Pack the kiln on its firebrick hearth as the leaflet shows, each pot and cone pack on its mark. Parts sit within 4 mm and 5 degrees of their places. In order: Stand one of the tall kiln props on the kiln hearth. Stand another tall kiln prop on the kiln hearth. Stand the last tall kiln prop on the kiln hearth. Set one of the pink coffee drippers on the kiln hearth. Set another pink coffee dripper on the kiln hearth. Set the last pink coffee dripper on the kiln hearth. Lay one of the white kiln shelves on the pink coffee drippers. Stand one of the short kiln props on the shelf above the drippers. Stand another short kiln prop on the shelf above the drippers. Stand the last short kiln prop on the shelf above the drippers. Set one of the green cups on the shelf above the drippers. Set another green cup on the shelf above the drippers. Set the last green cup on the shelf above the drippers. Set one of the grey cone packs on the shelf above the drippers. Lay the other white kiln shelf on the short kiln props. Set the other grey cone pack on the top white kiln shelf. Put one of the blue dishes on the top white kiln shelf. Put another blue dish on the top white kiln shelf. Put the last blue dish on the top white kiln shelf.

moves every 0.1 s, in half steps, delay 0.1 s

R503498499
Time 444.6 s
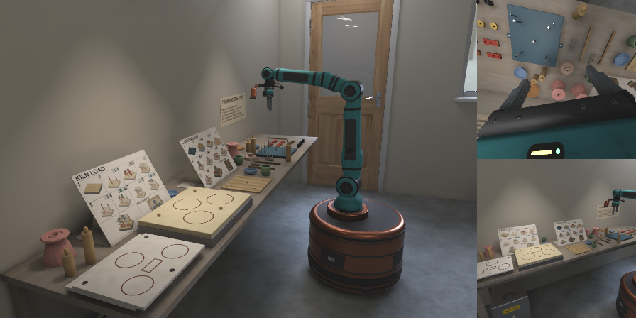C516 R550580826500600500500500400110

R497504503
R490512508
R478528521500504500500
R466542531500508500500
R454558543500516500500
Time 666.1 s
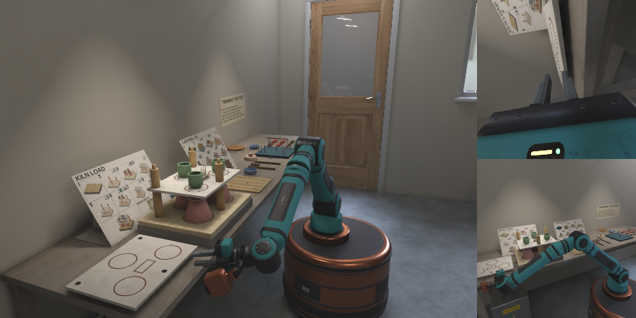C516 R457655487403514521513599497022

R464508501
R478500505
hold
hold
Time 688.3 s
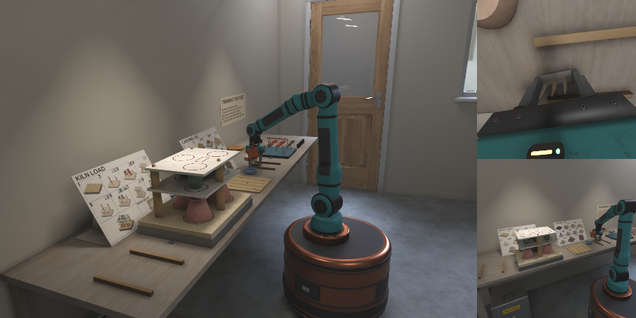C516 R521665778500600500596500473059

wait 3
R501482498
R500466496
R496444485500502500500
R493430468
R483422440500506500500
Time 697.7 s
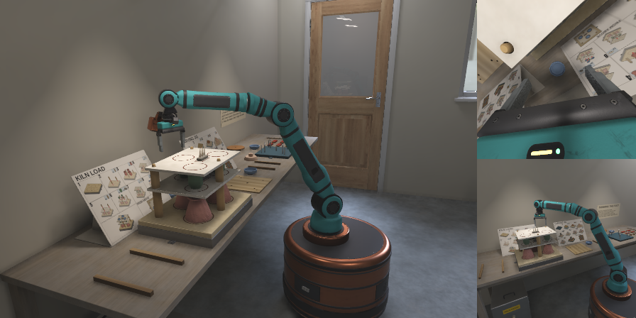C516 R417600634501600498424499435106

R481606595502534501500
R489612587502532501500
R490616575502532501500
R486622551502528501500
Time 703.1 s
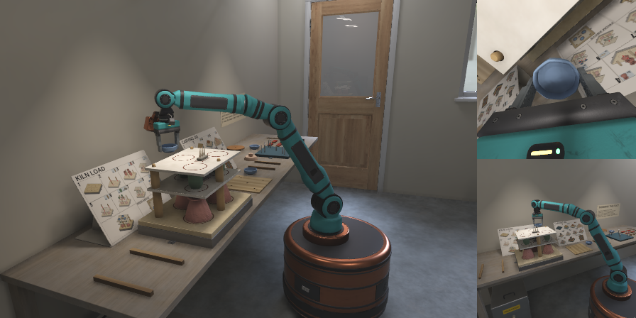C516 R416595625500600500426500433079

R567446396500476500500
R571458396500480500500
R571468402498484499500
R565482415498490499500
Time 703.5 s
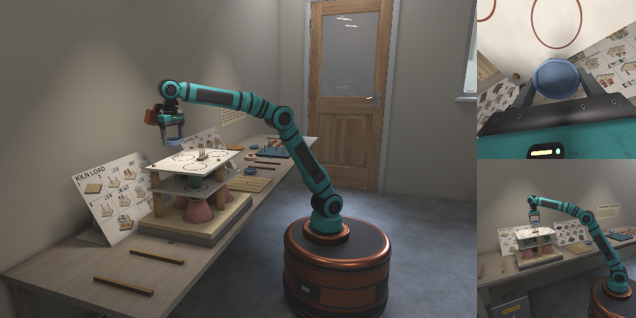C516 R426585608500600501436500423079

R557498427498492499500
R544516447
R531530466
R516536483
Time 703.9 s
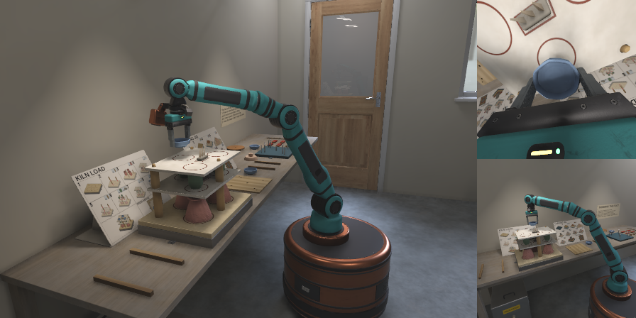C516 R435584594500600500441500419079

R507532494
R504520500
hold
R503498503
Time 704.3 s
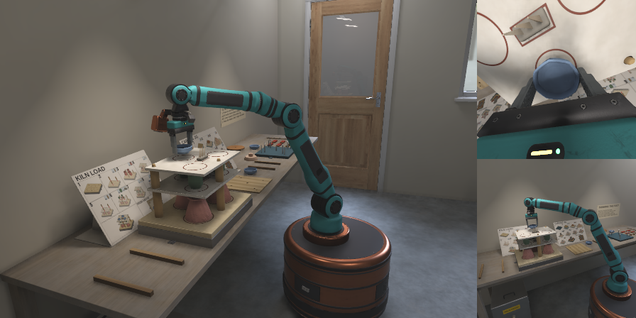C516 R437591592500600500441500419079

hold
hold
hold
R503504503
R503510503
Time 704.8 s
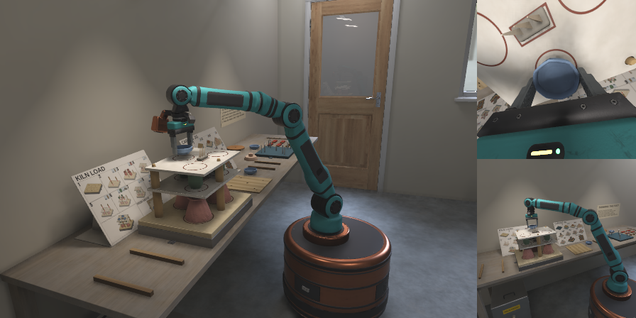C516 R437591592500600500441500419079

R503514503
R503514503
R502512501
R502510501
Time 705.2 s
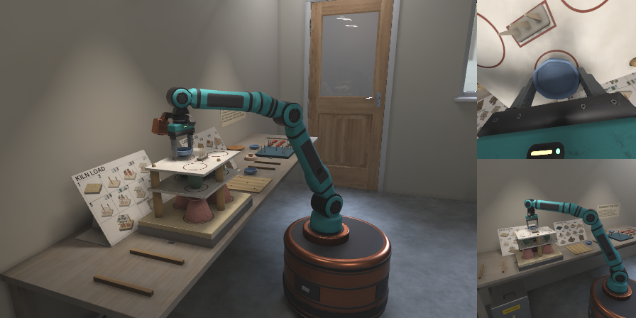C516 R437594592500600500441500419079

R502508501
R503506503
R503504503
R503500503500500500518
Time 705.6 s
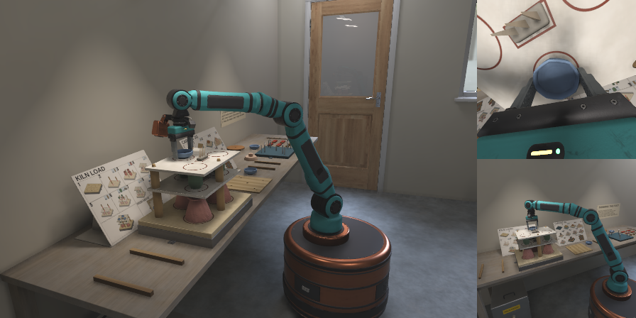C516 R437596592500600500441500419079

hold
R502498501
hold
hold
hold
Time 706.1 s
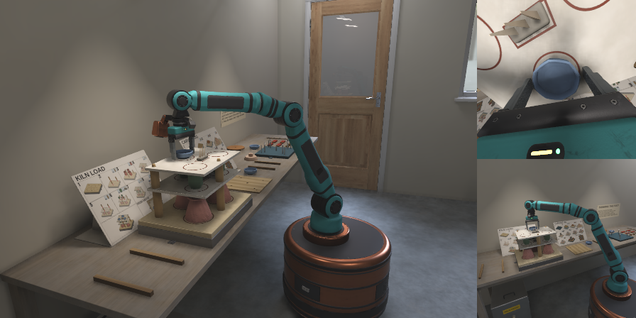C516 R437596592500600500441500419097

R501482503
R503466503
R504446506
R507436514
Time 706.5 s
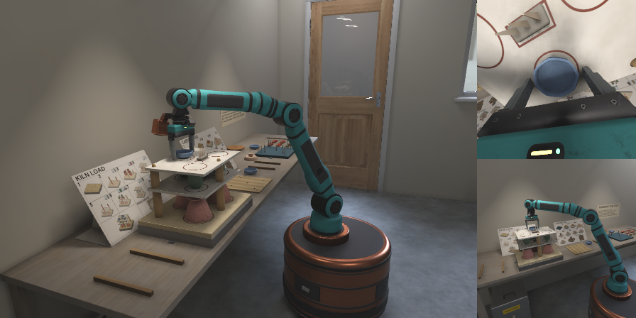C516 R437593592500600500441500419097

R513438534
R521450560
R533470592
R538484614499500502509
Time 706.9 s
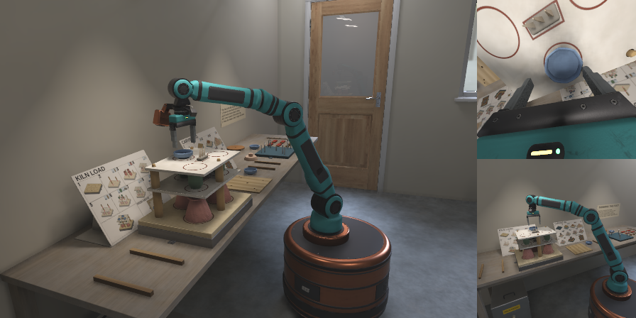C516 R439584598500600500441500419097

R542498629
R546506635
R545512637
R546514635
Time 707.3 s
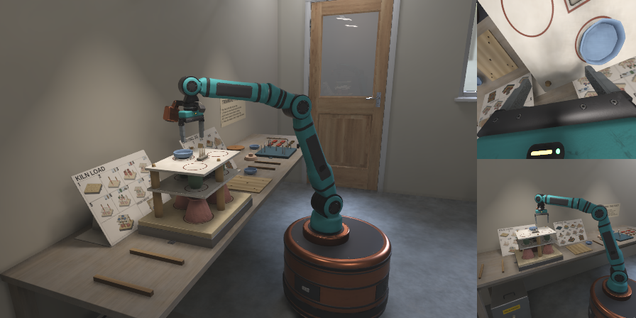C516 R446584619500600499441499419106

R545514637
R546514635
R545516637
R546516635
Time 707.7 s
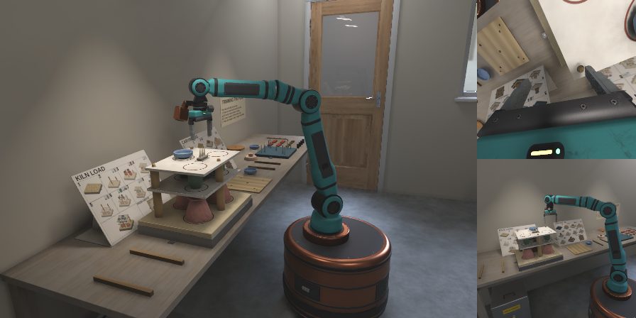C516 R453587642500600499441499419106

R546518635
R546518635
R546518635
R546520635
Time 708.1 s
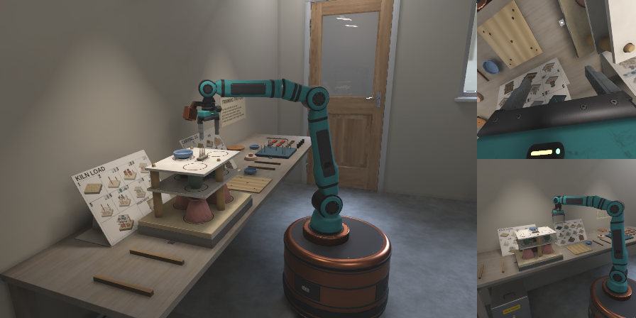C516 R461590665500600499441499419106

R546520635
R544520634
R544520634
R544522634
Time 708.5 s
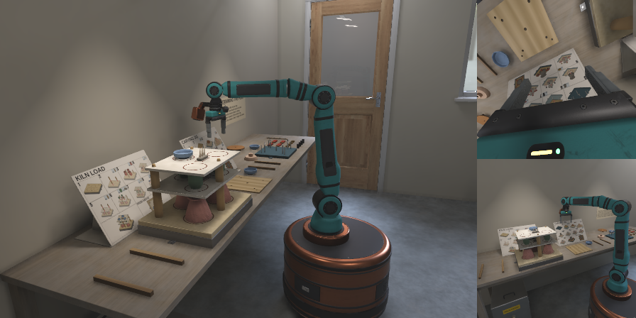C516 R468594687500600499441499419106

R545522633
R544522634
R544522634
R544522634
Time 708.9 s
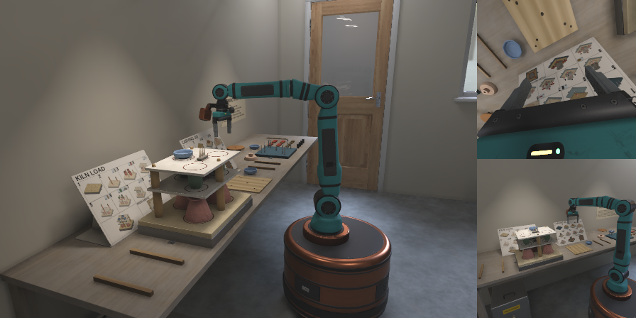C516 R475598710500600499441499419106

R545522633
R544522634
R543522634
R543524634
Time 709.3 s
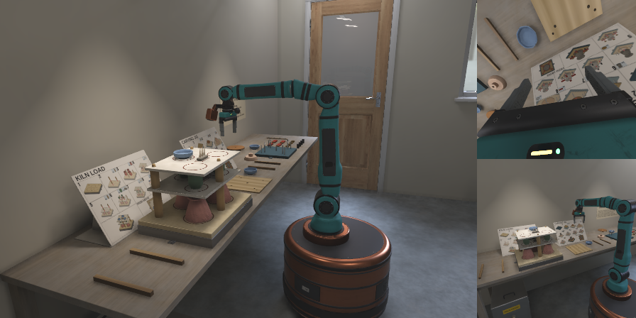C516 R483602732499600499441499419106

R543524634
R543524634
R543524634
R541526633
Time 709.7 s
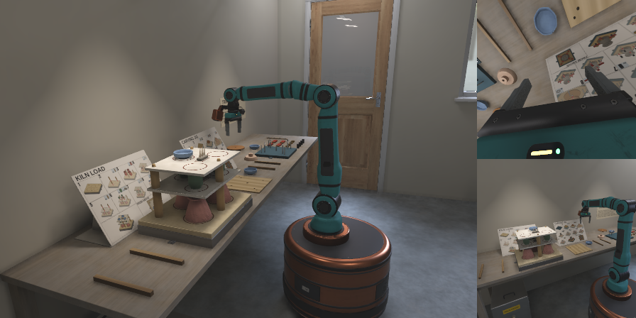C516 R489607755499600499441499419106

R540526635
R540528635
R538528634
R538528634
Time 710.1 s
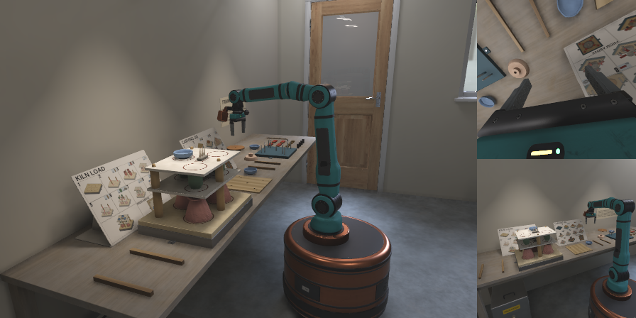C516 R496612777499600499441499419106

R538530634
R538530634
R536532633
R536530633
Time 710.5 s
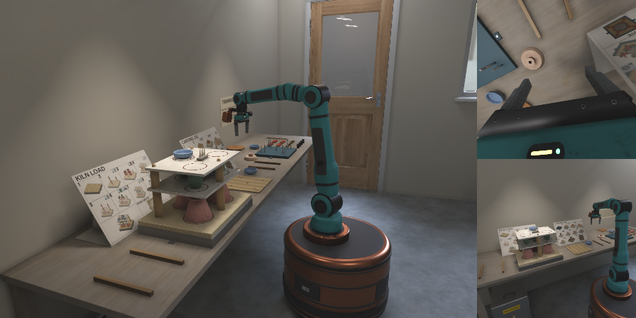C516 R502617800499600499441499419106

R536534633
R536532633
R536534633
R536534633
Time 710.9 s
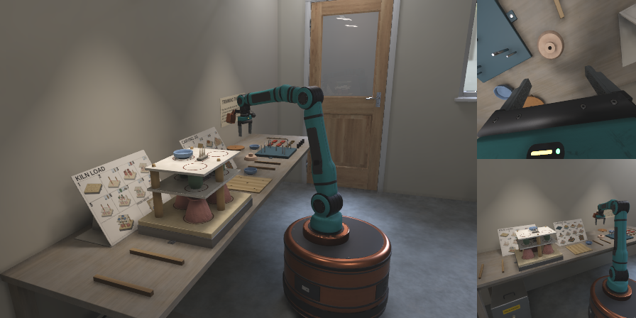C516 R508623823499600499441499419106

R537536631
R537536631
R535536630
R535538630
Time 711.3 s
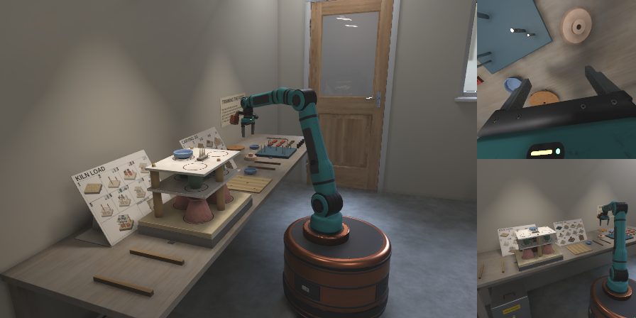C516 R514630845499600499441499419106

R536538628
R536540628
R537542627
R536546624
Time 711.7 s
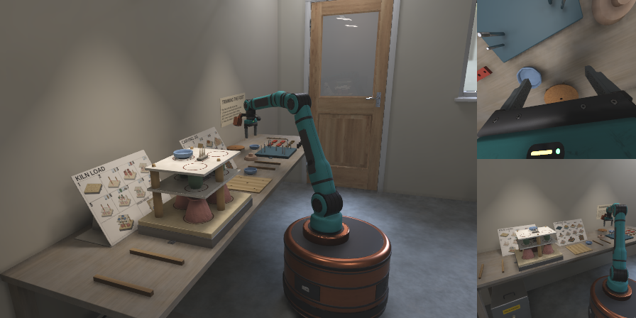C516 R520637867500600499441499419106

R531548611
R527552596
R520554568
R514554546
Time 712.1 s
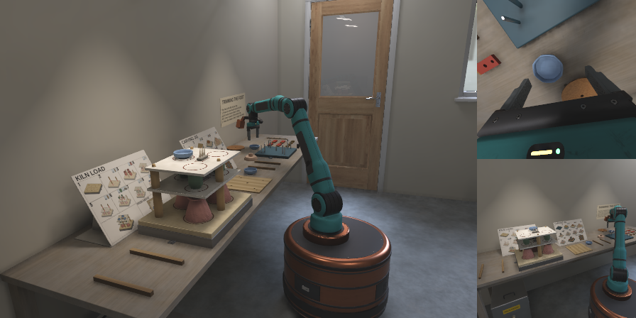C516 R524645886500600499441499419106

R509546524
R504536511
R502520501
hold
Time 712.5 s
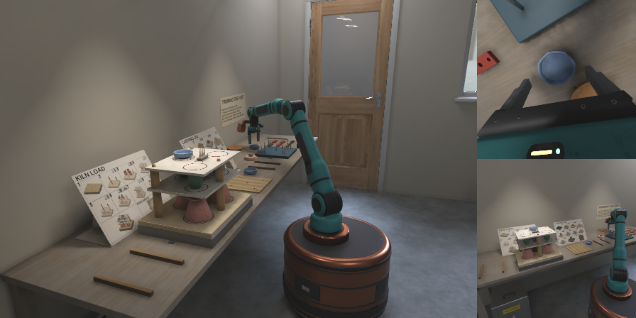C516 R526654891500600500441499419106

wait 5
R502496496
hold
hold
R502496496
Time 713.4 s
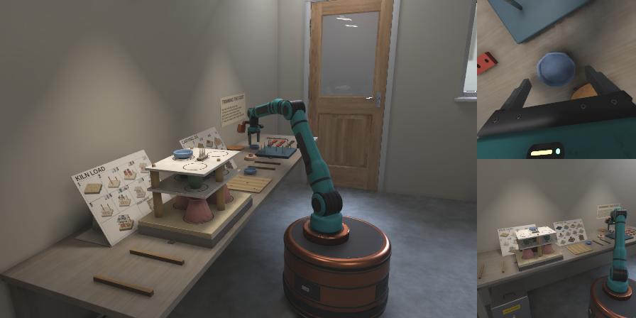C516 R526654890500600500441500419106

hold
hold
R503508497
R503520497
R503536497
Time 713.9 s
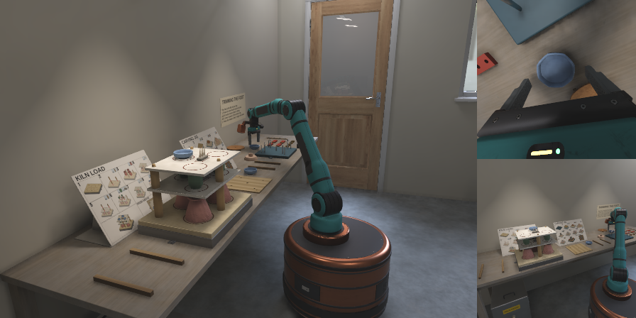C516 R526655890500600500441500419106

R503542497
R503540497
R503530499
R501516498
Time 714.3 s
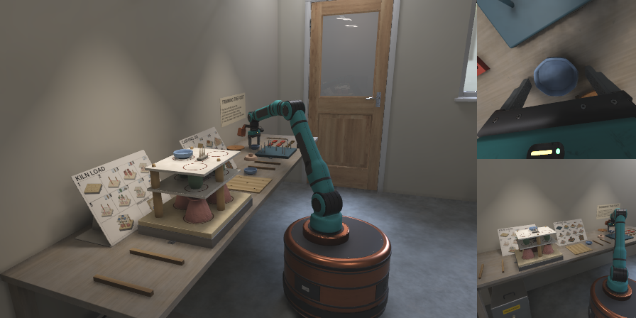C516 R526662890500600500441500419106

hold
R501500498
hold
R503496499500500500460
R503496499500500500460
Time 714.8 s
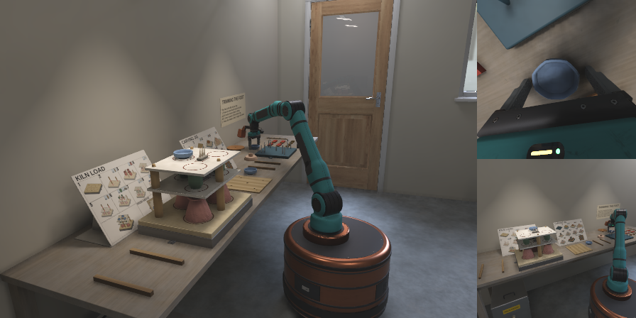C516 R526664890500600500441500419106

R503496499500500500460
R501498498500500500460
R501498498500500500490
R501498498500500500490
R501498498500500500490
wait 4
R501484498
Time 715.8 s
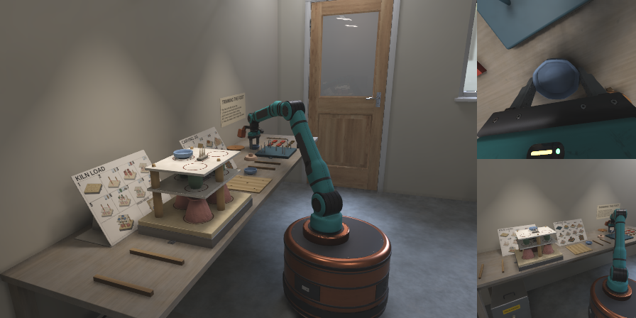C516 R526664890500600500441500419080

R500468496
R498446481
R496432461
R489426431502498501500
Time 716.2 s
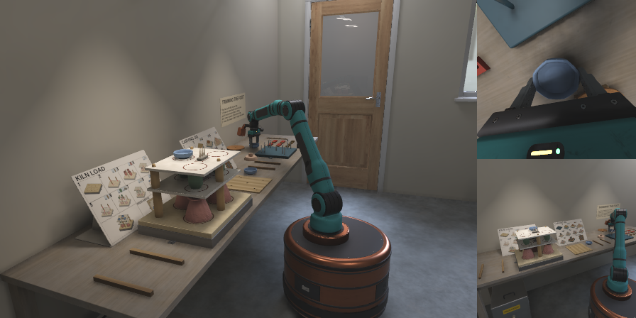C516 R526659889500600499441499419080

R486430406
R480438383500496500500
R480444375
R476450368500496500500
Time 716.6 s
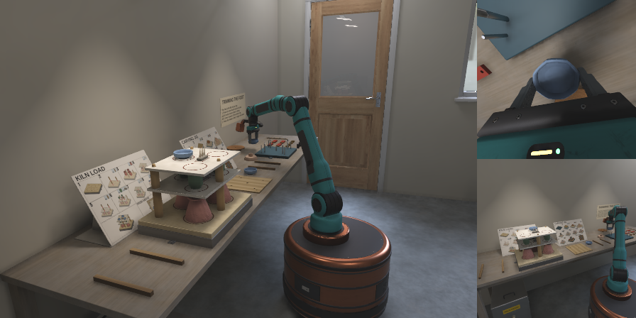C516 R523648873500600500442500418080

R477454367500494500500
R476456364500492500500
R478456365497492501500
R478456365497492501500
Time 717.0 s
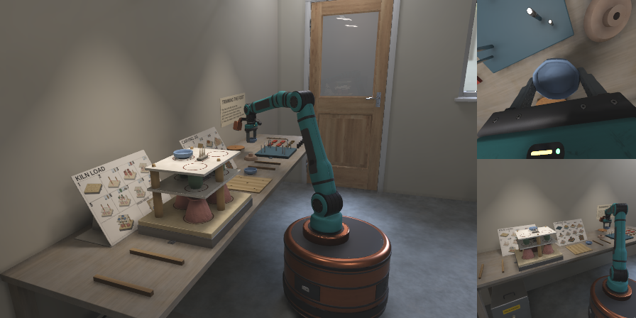C516 R519641851500600501445501416080

R478458365497490501500
R478458365500490500500
R476458364500488500500
R476458364500488500500
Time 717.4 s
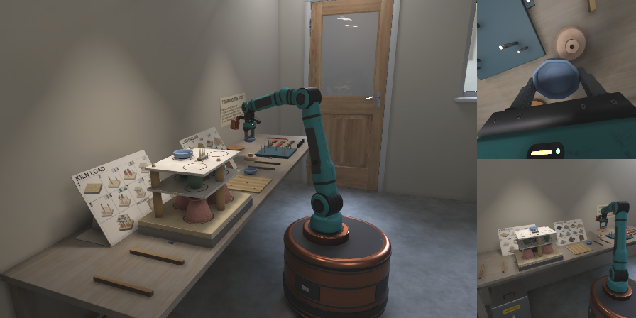C516 R515634828500600500450500414080

R476460364499488502500
R478462365499488502500
R478462365499488502500
R476462364498486499500
